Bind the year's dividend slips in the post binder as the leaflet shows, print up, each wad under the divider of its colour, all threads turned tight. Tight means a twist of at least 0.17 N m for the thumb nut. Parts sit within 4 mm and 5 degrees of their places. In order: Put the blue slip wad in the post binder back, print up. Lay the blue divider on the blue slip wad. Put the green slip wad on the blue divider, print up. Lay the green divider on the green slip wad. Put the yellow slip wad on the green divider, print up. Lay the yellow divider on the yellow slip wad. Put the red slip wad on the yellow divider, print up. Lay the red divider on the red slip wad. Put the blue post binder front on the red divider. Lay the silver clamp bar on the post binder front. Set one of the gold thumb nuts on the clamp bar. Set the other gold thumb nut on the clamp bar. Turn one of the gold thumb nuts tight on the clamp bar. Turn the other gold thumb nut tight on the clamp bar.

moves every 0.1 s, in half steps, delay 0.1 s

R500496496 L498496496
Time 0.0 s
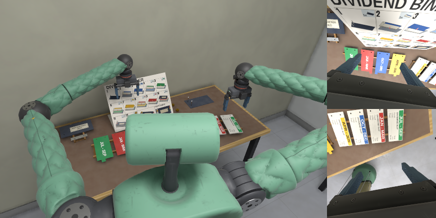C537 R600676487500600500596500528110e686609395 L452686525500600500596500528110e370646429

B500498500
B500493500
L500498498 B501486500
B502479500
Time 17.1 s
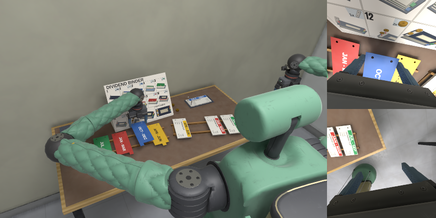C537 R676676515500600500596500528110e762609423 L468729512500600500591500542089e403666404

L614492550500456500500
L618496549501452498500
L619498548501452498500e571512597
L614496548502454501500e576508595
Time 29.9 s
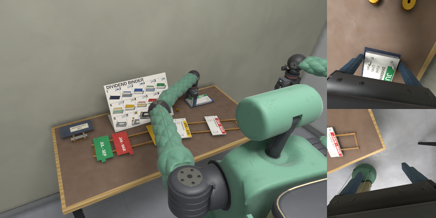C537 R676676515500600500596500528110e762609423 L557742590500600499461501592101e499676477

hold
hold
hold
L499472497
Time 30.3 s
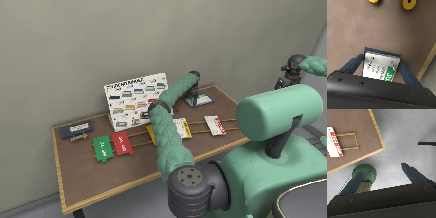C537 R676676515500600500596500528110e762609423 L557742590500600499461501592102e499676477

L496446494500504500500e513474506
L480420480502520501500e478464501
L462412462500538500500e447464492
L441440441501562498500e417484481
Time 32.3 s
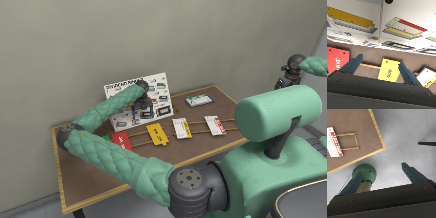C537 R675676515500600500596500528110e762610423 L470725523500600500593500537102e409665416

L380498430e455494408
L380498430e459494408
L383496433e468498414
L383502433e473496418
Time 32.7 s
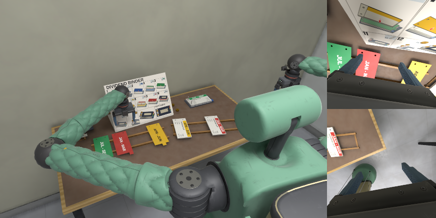C537 R675676515500600500596500528110e762610423 L444725508500600500593500537102e398664393

L381514433e476494420
L393530440
L407542448
L434544460
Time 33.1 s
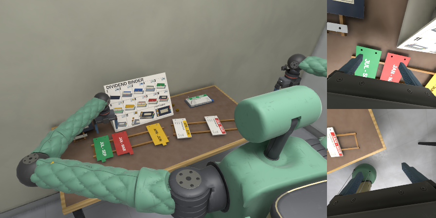C537 R675676515500600500596500528110e762610423 L419730495500600500593500537102e392663373

L458532475
L481516488
hold
hold
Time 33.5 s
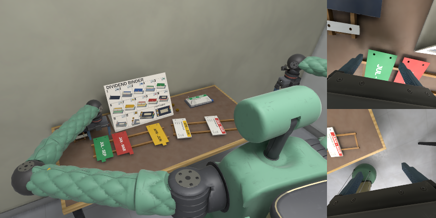C537 R675676515500600500596500528110e762610423 L411737490500600500593500537102e391664366

hold
hold
L502498501
hold
hold
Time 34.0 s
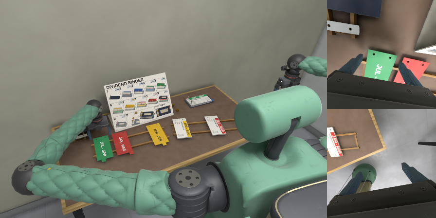C537 R675676515500600500596500528110e762610423 L412736490500600500593500537102e391664366

hold
L501510498
L501522498
L501526498
L501520498
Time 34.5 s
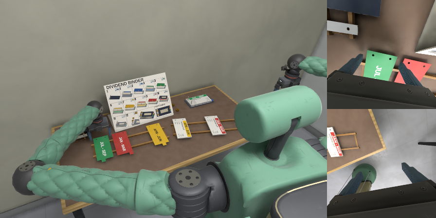C537 R675676515500600500596500528110e762610423 L412739490500600500593500537102e391665367

L499512497
hold
L501496498
L501496498502502501483
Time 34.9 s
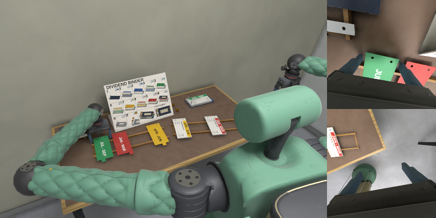C537 R675676515500600500596500528110e762610423 L412743490500600499593500537102e391666367

hold
L501496498500500500500
hold
hold
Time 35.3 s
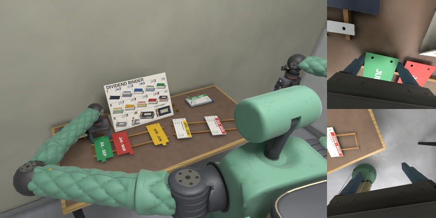C537 R675676515500600500596500528110e762610423 L412742490500600500593500536090e391666367

L501498498500500500494
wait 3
L498472499
L504446502e500484509
L524424510e502478520
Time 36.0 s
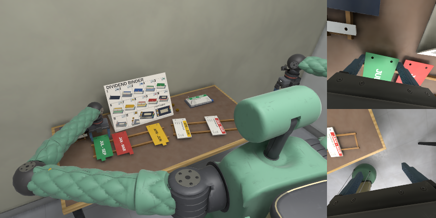C537 R675676515500600500596500528110e762610423 L412739490500600500593500536089e391666367

L550416524
L586440544
L610476559
L618496565e529512604
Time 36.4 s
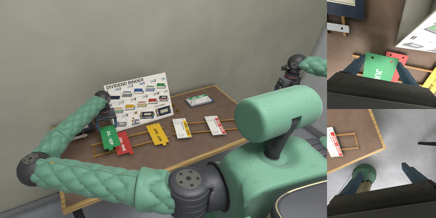C537 R675676515500600500596500528110e762609423 L426725498500600500593500536089e392662374

L620498565e532504606
L619496563
L621496562
L619496563
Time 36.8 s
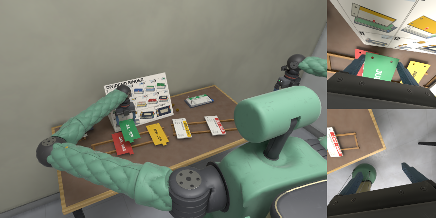C537 R675676515500600500596500528110e762610423 L452725513500600499593501536089e398664395

L619498563e557512608
L621498564e564508609
L618496565e569506607
L616498564e576512605
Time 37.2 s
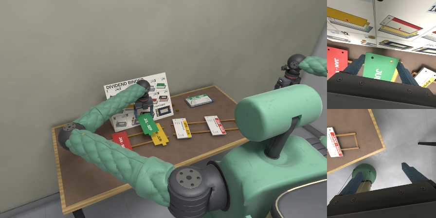C537 R676676515500600500596500528110e762609423 L478725527500600499593501536089e410666417

L617496562e580510601
L617498562e586510597
L617498562503496499500e594510596
L615496566503482499500e598506591
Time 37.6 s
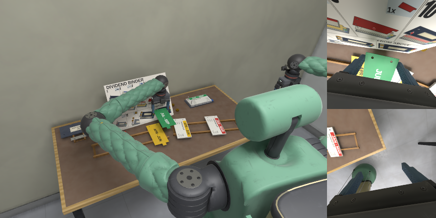C537 R676676515500600500596500528110e762609423 L504725542500600499593501537089e426667438

L614496569500464500500
L600496570500440500500
L581498564502422501500
L565498557503412499500e588510554
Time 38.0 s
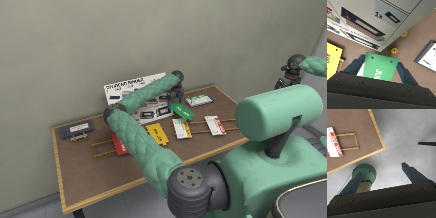C537 R676677516500600500596500528110e762609423 L527725558500600499575501566089e447668456

L557496554503410499500e586506549
L553494554502412501500e589506546
L557498554502412501500e594508544
L563500560502412501500e609508545
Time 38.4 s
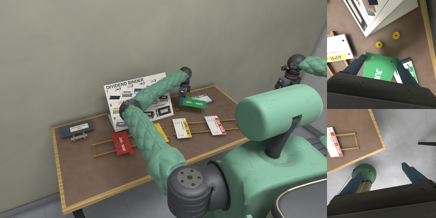C537 R675676515500600500596500528110e762609423 L541725570500600499517501598089e464669467

L571504568502416501500e630508548
L575512572502438501500e646506544
L577518573503462499500e660508539
L562516558503482499500e645506528
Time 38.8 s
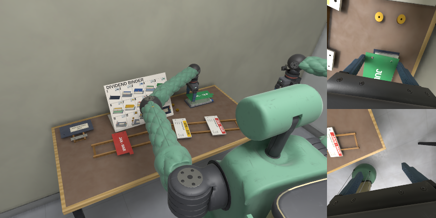C537 R676676515500600500596500528110e762609423 L555727584500600499467501594089e488669476

L539510537e612500518
L514502517e569502506
hold
hold
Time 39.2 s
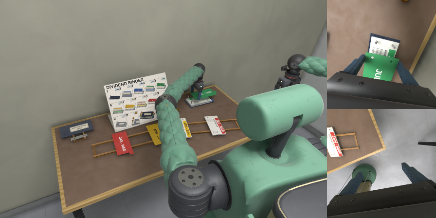C537 R676676515500600500596500528110e761608423 L565730594500600500460500591089e507669480

hold
L484498491
L470500485
L460502481
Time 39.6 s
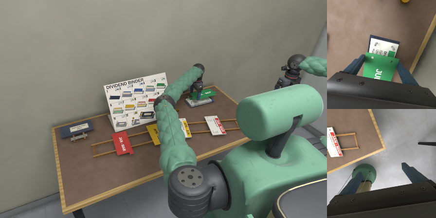C537 R676677515500600500596500528110e762609423 L563731593500600500460500592089e506669480

L464502482500502500500
L477506488
L493508495
L502510496
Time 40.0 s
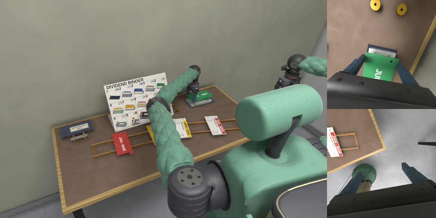C537 R675676515500600500596500528110e762609423 L557733590500600500461500592089e497671478

L502510496
L499514497
L499518497
L499508497
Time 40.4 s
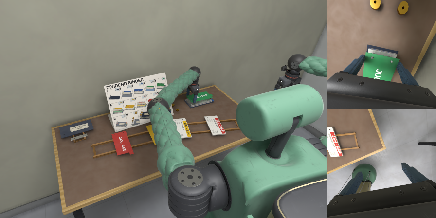C537 R676676515500600500596500528110e762609423 L557736590500600500461500592090e498673478

hold
hold
L497496497
L499490497
hold
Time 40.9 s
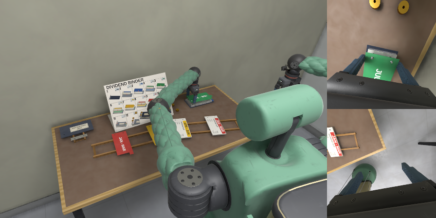C537 R676676515500600500596500528110e761609423 L557736590500600500461500592089e498673478

L500490496
L500494496
L500498496
L499504497
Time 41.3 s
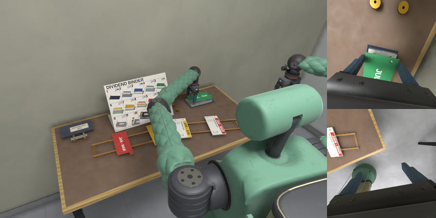C537 R676676515500600500596500528110e762609423 L557735590500600500461500592089e497673478

L497508497
hold
L499504497
hold
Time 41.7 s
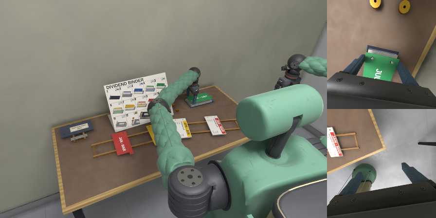C537 R676676515500600500596500528110e762609423 L557737590500600500461500592090e498674478

hold
hold
hold
L497496497
L496494494e520496504
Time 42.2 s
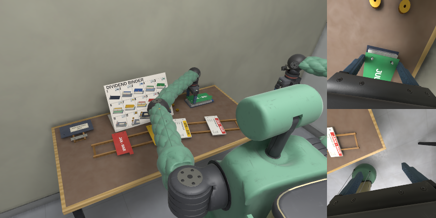C537 R676676515500600500596500528110e762609423 L557737590500600500461500592089e498674478

hold
hold
hold
L499498497
L499502497
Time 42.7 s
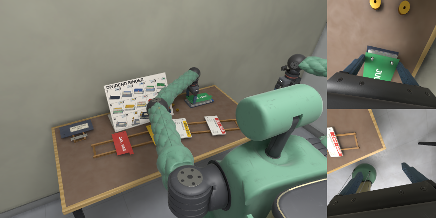C537 R676676515500600500596500528110e762609423 L557736590500600500460500592089e497673478

L499510497
L499516497
L499516497
L499508497500500500513
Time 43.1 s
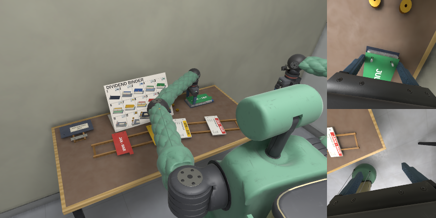C537 R676676515500600500596500528110e762609423 L557739590500600500461500592089e498674478

L499502497
hold
hold
hold
